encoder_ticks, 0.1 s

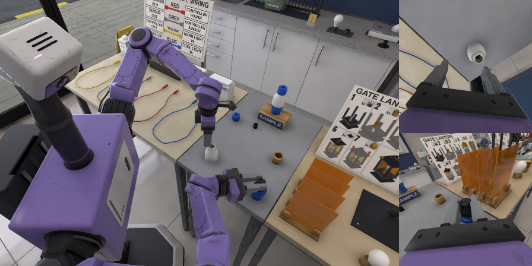R joints 101 12 64 112 -140 -100 -34, 545 61 91, 97 18 -18, 19 -98 0, 26. L joints 161 64 29 131 85 96 20, 376 264 105, -1 0 -100, 0 -100 0, 78. Torso joints 700. Base. Camera 339 -349 769, 1 68 -73, 100 -2 0
3192,2182,2774,3327,453,912,1663,26,3875,2772,2384,3535,3018,3138,2281,78,700,0,0,2048

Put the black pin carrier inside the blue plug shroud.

3184,2179,2764,3322,443,911,1673,17,3875,2773,2384,3535,3018,3138,2281,78,700,0,0,2048
